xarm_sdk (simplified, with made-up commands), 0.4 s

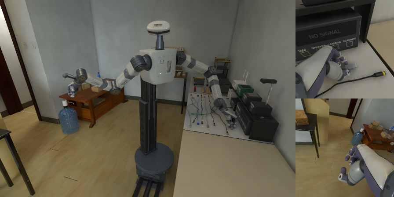R -191 -692 288, 5 -33 -94, -99 -13 0, 11, tips 17 28 106, 17 66 108, 7 43 74, -10 40 66, -21 39 59. L 584 361 15, 33 -37 -87, -75 -66 -1, 4, tips 15 -32 124, 18 -59 126, 6 -43 74, -10 -40 66, -22 -39 59. Base. Camera 1029 -828 719, -75 54 -39, 59 81 -1
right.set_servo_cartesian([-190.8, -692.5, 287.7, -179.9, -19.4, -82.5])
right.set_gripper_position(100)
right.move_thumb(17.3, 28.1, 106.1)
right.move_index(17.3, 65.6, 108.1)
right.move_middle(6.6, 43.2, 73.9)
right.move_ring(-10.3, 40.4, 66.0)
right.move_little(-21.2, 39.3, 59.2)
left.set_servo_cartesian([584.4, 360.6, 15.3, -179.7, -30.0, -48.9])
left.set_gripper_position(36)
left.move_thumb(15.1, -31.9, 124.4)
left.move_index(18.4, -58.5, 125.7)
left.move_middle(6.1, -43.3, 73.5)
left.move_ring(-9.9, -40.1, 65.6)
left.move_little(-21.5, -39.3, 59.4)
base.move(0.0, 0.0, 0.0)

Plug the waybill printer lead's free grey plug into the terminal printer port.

right.set_servo_cartesian([-190.7, -692.3, 287.8, -180.0, -19.4, -82.6])
right.set_gripper_position(103)
right.move_thumb(17.4, 27.7, 106.2)
right.move_index(17.6, 66.1, 108.3)
right.move_middle(6.6, 43.2, 74.0)
right.move_ring(-10.3, 40.5, 65.6)
right.move_little(-20.9, 39.3, 59.1)
left.set_servo_cartesian([584.9, 360.2, 17.7, -179.7, -30.0, -48.9])
left.set_gripper_position(0)
left.move_thumb(18.3, -48.6, 118.5)
left.move_index(18.7, -40.3, 118.5)
left.move_middle(6.1, -43.4, 68.2)
left.move_ring(-9.9, -40.1, 61.3)
left.move_little(-20.0, -39.4, 54.6)
